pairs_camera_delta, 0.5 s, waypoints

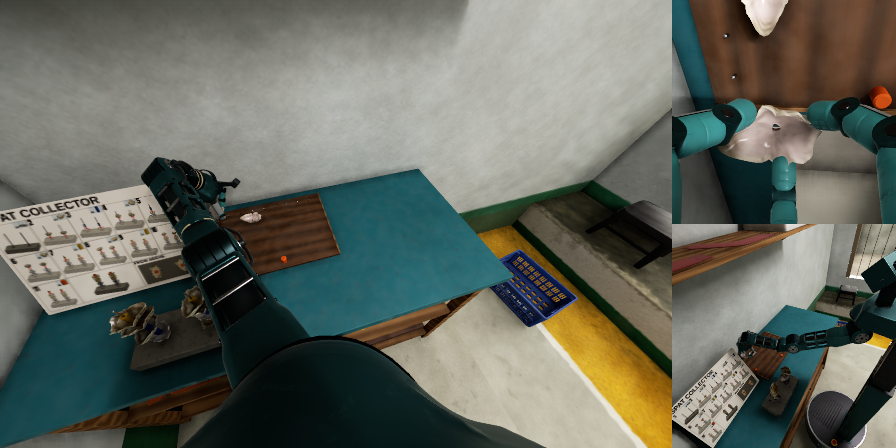R -396 -42 746, -9 54 84, -27 80 -54, 41, tips 0 -30 153, 23 13 152, -26 15 152. Base. Camera 661, 0 -64 -77

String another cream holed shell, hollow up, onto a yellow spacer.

position x=+0 y=-83 z=-99 grip=-15 thumb thumb_x=+0 thumb_y=+7 thumb_z=-2 index index_x=-7 index_y=-3 index_z=-2 middle middle_x=+9 middle_y=-5 middle_z=-3 | base forward=+0 left=+0 turn_left=+0.0
